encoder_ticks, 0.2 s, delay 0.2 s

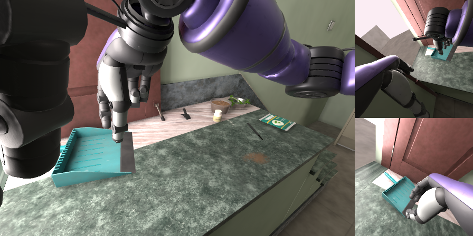R joints 80 29 -55 80 32 -101 83, 995 -362 174, 11 11 -99, 67 -75 -1, 46, tips 26 46 218, 41 118 219, 11 118 219, -17 71 116, -37 69 104. L joints 111 9 -79 94 67 -98 81, 752 -78 344, 0 0 -100, -100 0 0, 168, tips 26 19 216, 37 -182 218, 7 -183 219, -22 -184 213, -49 -181 180. Torso joints 344. Camera 761 -37 397, 19 -86 -47, -97 -23 3
2953,2373,1425,2960,2408,894,2987,46,26,46,218,41,118,219,11,118,219,-17,71,116,-37,69,104,3306,2150,1145,3116,2811,935,2973,168,26,19,216,37,-182,218,7,-183,219,-22,-184,213,-49,-181,180,344

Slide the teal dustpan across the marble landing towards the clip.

2959,2303,1413,2857,2353,927,3035,46,26,46,218,41,118,219,11,119,219,-17,70,116,-37,69,104,3306,2150,1145,3116,2812,935,2972,168,26,19,216,37,-182,218,7,-183,219,-22,-184,213,-49,-181,180,343
